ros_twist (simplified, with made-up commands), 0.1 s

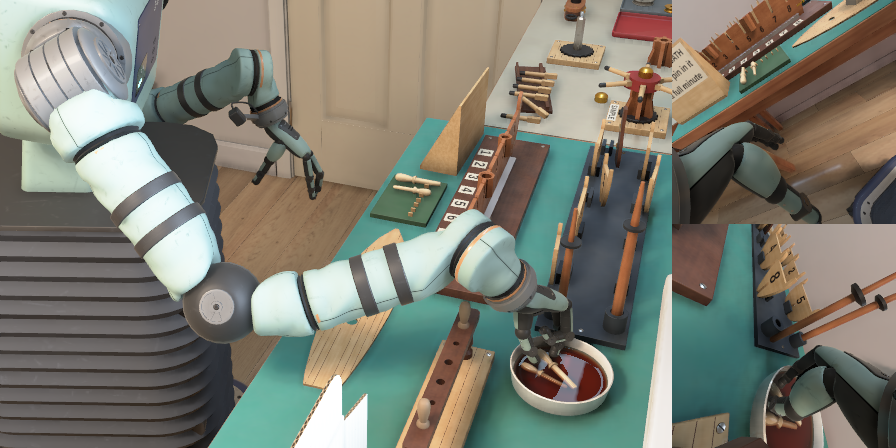R 644 -329 19, 11 -16 -98, 91 42 3, 6, tips 12 26 104, 13 53 106, 6 36 62. L 292 143 -20, -23 -14 -96, -97 9 22, 81, tips 13 10 103, 18 -89 104, 3 -90 105. Base. Camera 408 -1182 764, -2 84 -54, 100 1 -1

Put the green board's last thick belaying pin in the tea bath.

right_twist: {linear: {x: 0.000, y: 0.000, z: 0.000}, angular: {x: 0.00, y: 0.00, z: 0.00}}
right_gripper: {position: 0.007}
right_thumb: {thumb_x: 0.000, thumb_y: 0.000, thumb_z: 0.000}
right_index: {index_x: 0.000, index_y: 0.000, index_z: 0.000}
right_middle: {middle_x: 0.000, middle_y: 0.000, middle_z: 0.000}
left_twist: {linear: {x: 0.000, y: 0.000, z: 0.000}, angular: {x: 0.00, y: 0.00, z: 0.00}}
left_gripper: {position: 0.081}
left_thumb: {thumb_x: 0.000, thumb_y: 0.000, thumb_z: 0.000}
left_index: {index_x: 0.000, index_y: 0.000, index_z: 0.000}
left_middle: {middle_x: 0.000, middle_y: 0.000, middle_z: 0.000}
cmd_vel: {linear: {x: 0.000, y: 0.000}, angular: {z: 0.00}}
